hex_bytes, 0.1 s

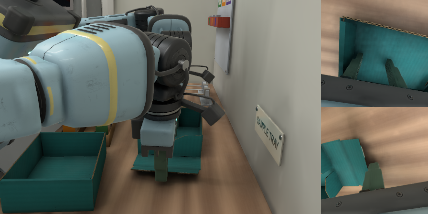R 6 260 505, 3 98 20, -11 21 -97, 0. L 38 270 773, 1 100 0, -12 0 -99, 50. Base. Camera 1124, 0 27 96, 100 -2 0

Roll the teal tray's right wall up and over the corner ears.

8397BE8108D183D7F3FED80080080080080080089E800800800
